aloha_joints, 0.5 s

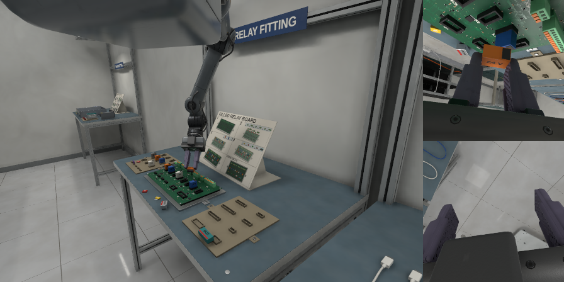R joints -8 131 7 137 -56 24 150, 329 -359 462, 0 0 -100, 0 -100 0, 94. L joints -1 82 -117 80 31 41 5, -101 494 96, -1 -64 -77, 100 -2 0, 28. Torso joints 620. Base. Camera 146 -326 443, -18 94 -28, 98 18 -4
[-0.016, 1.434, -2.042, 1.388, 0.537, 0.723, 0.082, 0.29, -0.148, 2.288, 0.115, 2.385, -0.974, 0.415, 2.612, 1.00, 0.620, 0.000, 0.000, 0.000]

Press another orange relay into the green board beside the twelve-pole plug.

[0.186, 1.580, -1.944, 1.851, -0.001, 0.150, 0.125, 0.00, -0.147, 2.288, 0.115, 2.385, -0.974, 0.415, 2.612, 1.00, 0.620, 0.000, 0.000, 0.000]
